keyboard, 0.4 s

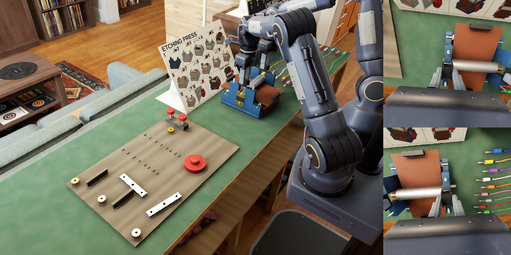R 329 619 1193, 0 100 0, 63 0 78, 25. L 220 619 1064, 0 100 0, 63 0 77, 25. Base. Camera 773, 1 64 77, 100 -1 0

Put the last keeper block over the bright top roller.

R> d1 f3 x24 L> f4 s1 x24
